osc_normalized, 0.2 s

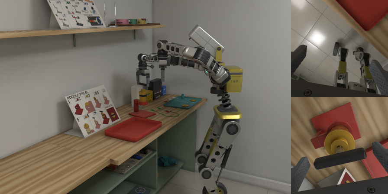R 576 -182 256, 0 0 -100, -66 75 0, 110. L 428 232 386, 0 0 -100, 0 -100 0, 110. Base. Camera 455 2168 757, 4 -97 -25, -100 -4 -1

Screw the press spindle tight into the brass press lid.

[-0.107, -0.041, 0.000, 0.000, 0.000, 0.000, -1.00, 0.000, 0.000, 0.000, 0.000, 0.000, 0.000, -1.00, 0.000, 0.000, 0.000]
